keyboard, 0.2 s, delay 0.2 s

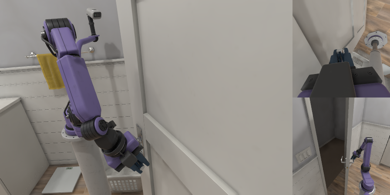R -51 413 384, 43 87 26, -76 50 -41, 20. Camera 1416, -4 43 90, 100 9 0

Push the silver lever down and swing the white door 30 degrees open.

> a1 f1 x20
